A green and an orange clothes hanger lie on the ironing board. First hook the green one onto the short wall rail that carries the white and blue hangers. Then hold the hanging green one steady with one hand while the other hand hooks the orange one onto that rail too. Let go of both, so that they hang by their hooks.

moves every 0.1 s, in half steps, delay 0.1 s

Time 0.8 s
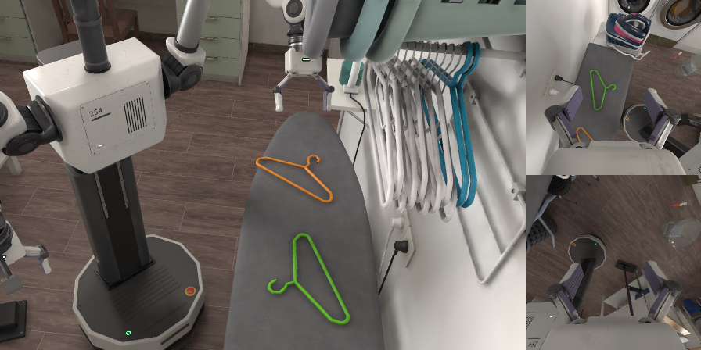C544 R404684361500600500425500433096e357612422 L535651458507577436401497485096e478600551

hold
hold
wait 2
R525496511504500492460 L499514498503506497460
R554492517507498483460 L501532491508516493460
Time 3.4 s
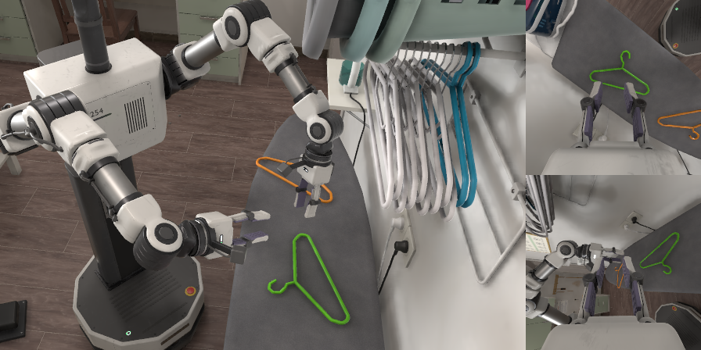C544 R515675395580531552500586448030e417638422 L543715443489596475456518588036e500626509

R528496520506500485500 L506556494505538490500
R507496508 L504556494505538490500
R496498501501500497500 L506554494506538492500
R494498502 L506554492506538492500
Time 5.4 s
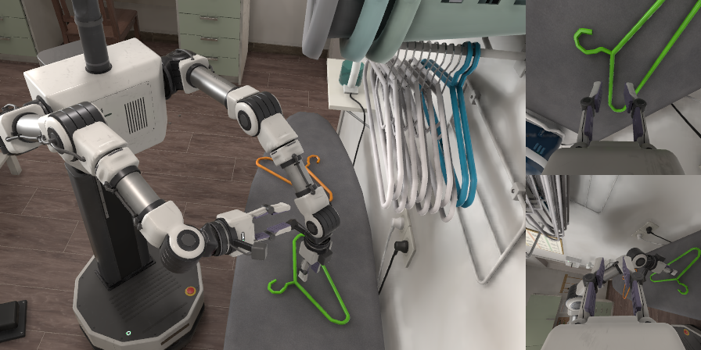C544 R523675399582519554511587452030e422643423 L552772434499600500578501563036e510675486

hold
hold
L496496501
hold
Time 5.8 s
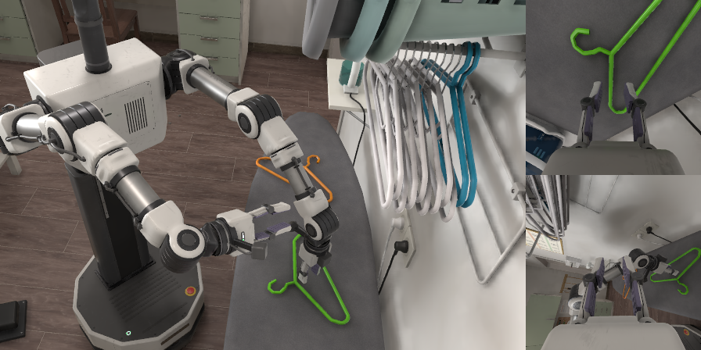C544 R523675399582519554511587452030e422643423 L553773434500600500578500562036e510676486

hold
R495498504 L495496504
hold
hold
L496496501
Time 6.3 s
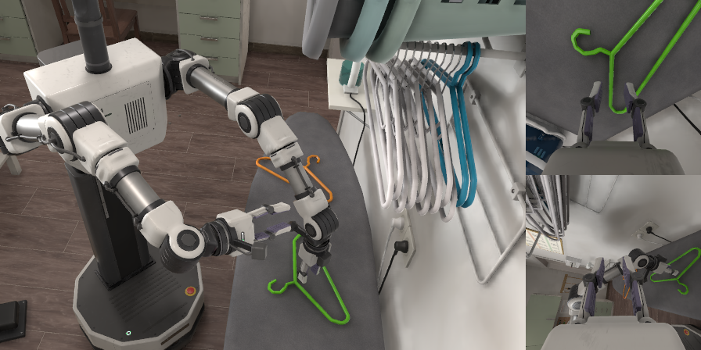C544 R523675399582519554511587452030e422643423 L552773434500600500578500562036e510675486

hold
hold
L496516499500502500492
L494536496
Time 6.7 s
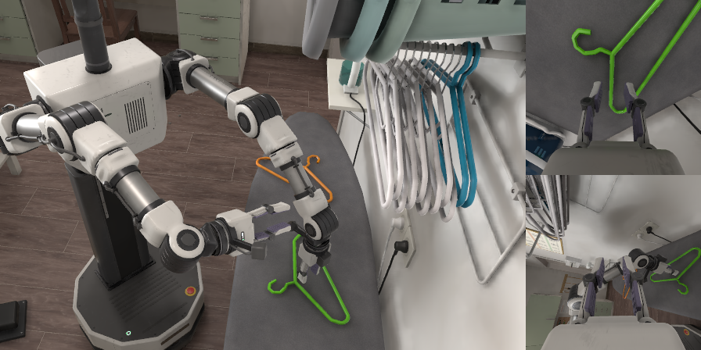C544 R523675399582519554511587452030e422643423 L552773434500600500578500562036e510675486

L494556496
L497560499
L497552503
L497538503
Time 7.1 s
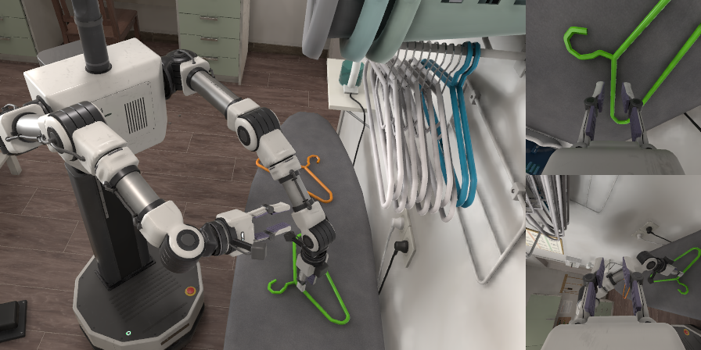C544 R523675399582519554511587452030e422643423 L552784433499600501579500562028e510685485

L497528503
L497526503
L497528503
L495526504
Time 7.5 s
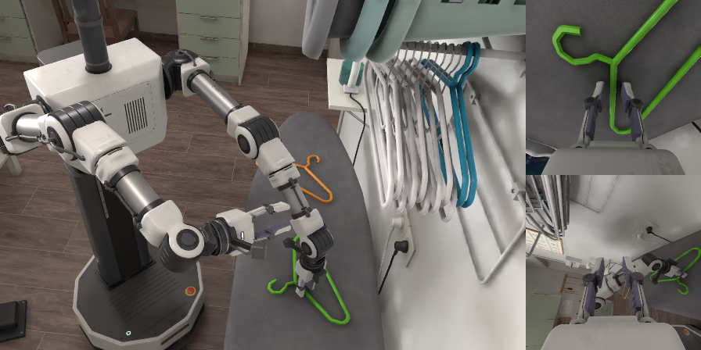C544 R522675399582519554511587452030e422643423 L552791433499600500579500562028e510692485

L497514503
hold
L497506503
hold
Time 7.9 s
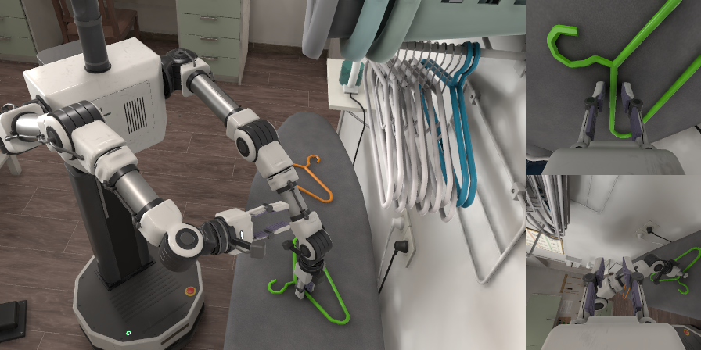C544 R522674400582519554511587452030e422643423 L552793433500600500579500562028e510695485

hold
L497502503500500500490
L497498503500500500490
L497498503500500500474
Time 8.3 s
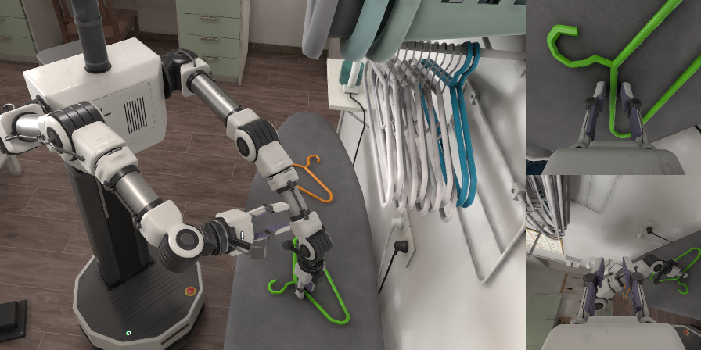C544 R522675399582519554511587452030e422643423 L552793433500600500579500562019e510695485

L497496505
L498482507500494500500
L497468510500488500500
L498470511500476500500
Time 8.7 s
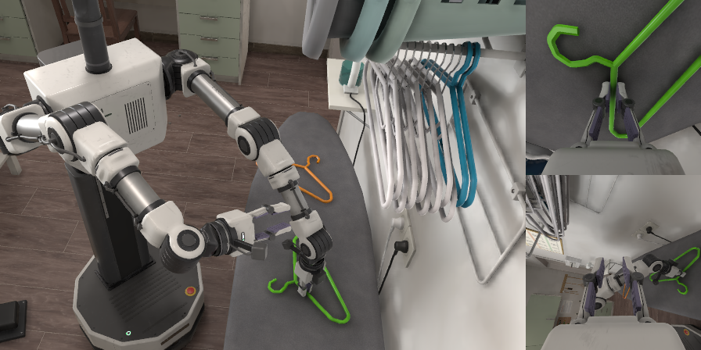C544 R523675399582519554511587452030e422643423 L552791433500600500577500564009e510693485

L499480515500466500500
L502490518500462500500
L502496518500460500500
L500498519500460500500
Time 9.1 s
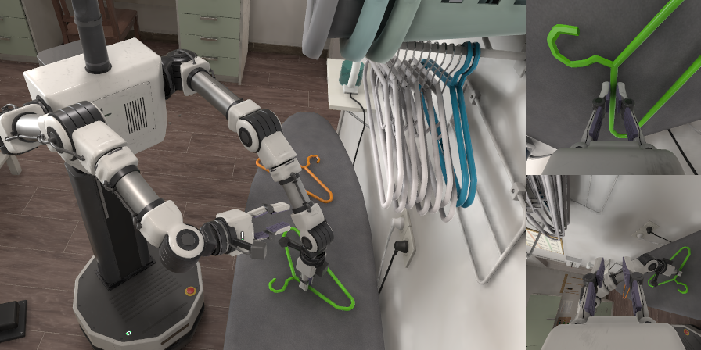C544 R522675399582519554511587452030e422643423 L552788436500600500560500580009e511687486

L500496519500460500500
L500496519500460500500
L499498522502460499500
L499498522502460499500
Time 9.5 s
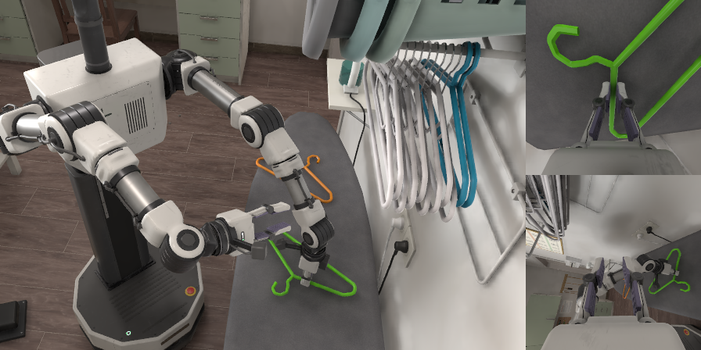C544 R523675399582519554511587452030e422643423 L553788440500600500535500594009e512684487

L499498522500460500500
L497498522500460500500
L495498523500460500500
L495496523500460500500
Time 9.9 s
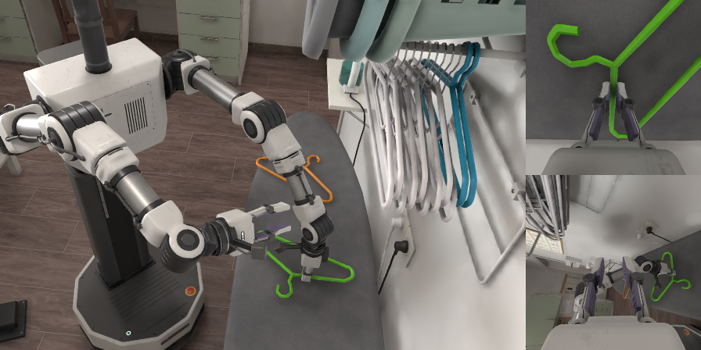C544 R523675399582519554511587452030e422643423 L553788444500600500506500600009e513681488

L495496523500462500500
L494498525500460500500
L492498526500460500500
L492496526500460500500
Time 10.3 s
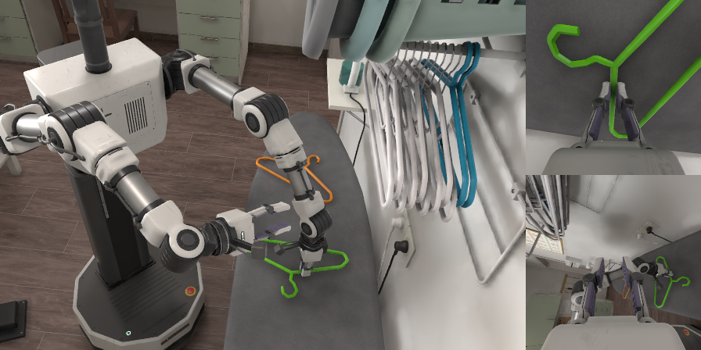C544 R523675399582519554511587452030e422643423 L552788448500600500478500598009e514677490

L491496524500460500500
L489498525501460502500
L489498525503460501500
L487498525502460499500
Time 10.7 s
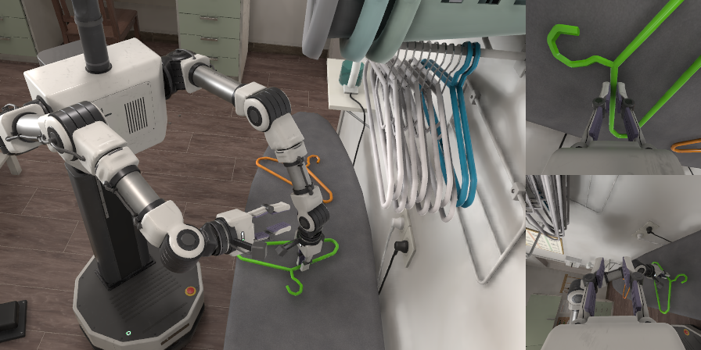C544 R523675399582519554511587452030e422643423 L551788453499600500451500587009e515674491

L487498525500460500500
L487496523500460500500
L487496523500462500500
L485498524500460500500
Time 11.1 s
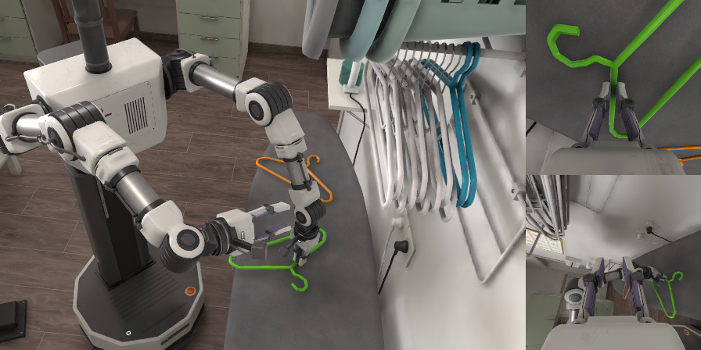C544 R523675399582519554511587452030e422643423 L549788458500600500428500570009e516670493

L483498525500460500500
L482498523500460500500
L480498523502460499500
L480498522502460499500
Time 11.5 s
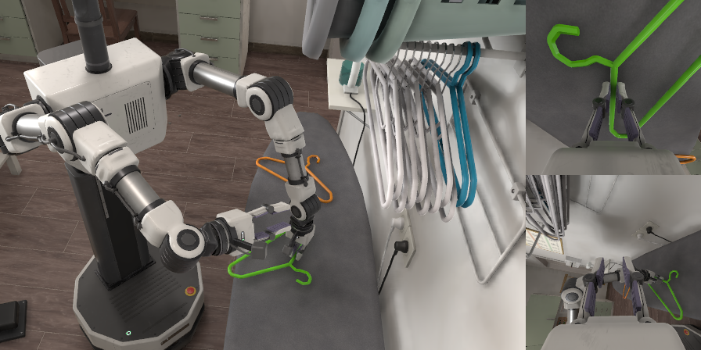C544 R523675399582519554511587452030e422643423 L546788462500600499411500546009e516667494

L480496522500460500500
L479496520500462500500
L479498520500460500500
L477500520500460500500
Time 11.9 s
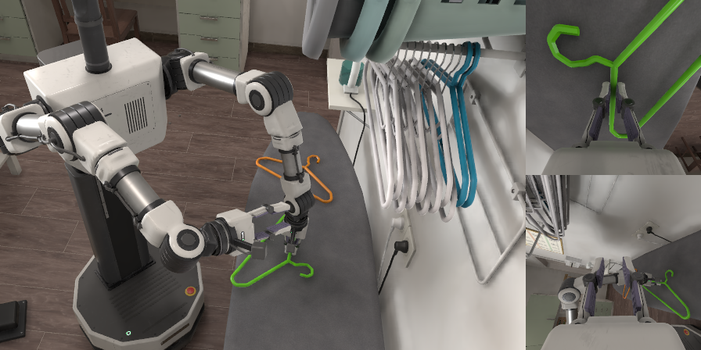C544 R523675399582519554511587452030e422643423 L542788467500600500402500520009e516664495

L479500520500460500500
L480502517501464502500
L482506515501470502500
L487516511500482500500
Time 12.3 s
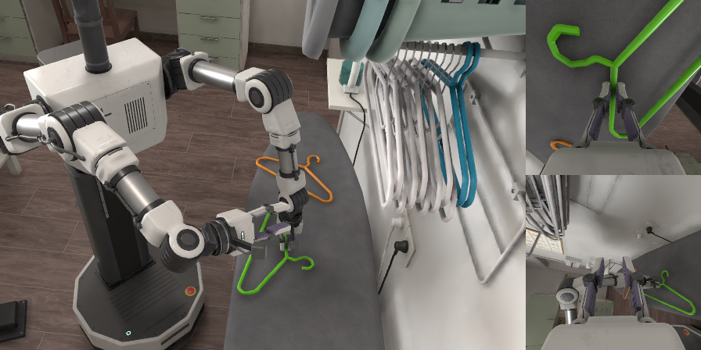C544 R523675400582519554511587452030e422643423 L538789470500600500400500493009e516662495

L493522504499492498500
R496498501 L496516501
hold
hold
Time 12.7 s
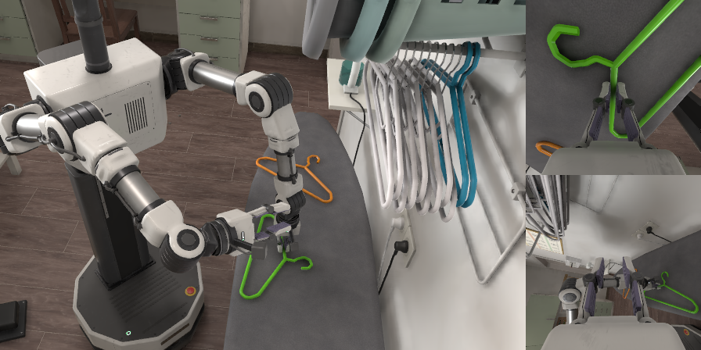C544 R523675399582519554511587452030e422643423 L537792471500600500401500486009e516665494

hold
L499496503500498500521
hold
L498498501
hold
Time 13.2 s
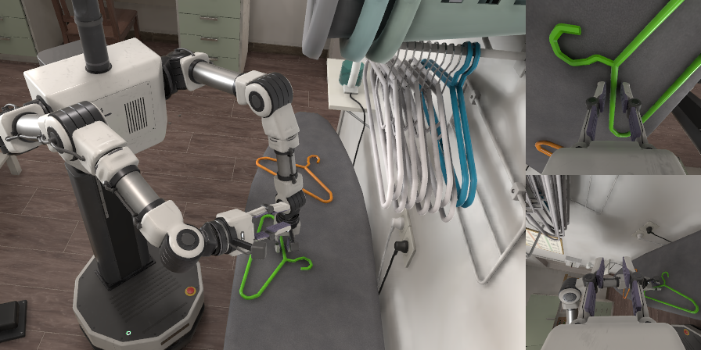C544 R523675399582519554511587452030e422643423 L537792471500600500401500486030e516665494

L496488501500502500506
L495468504
L489460512494504494500
L477468527485510486500
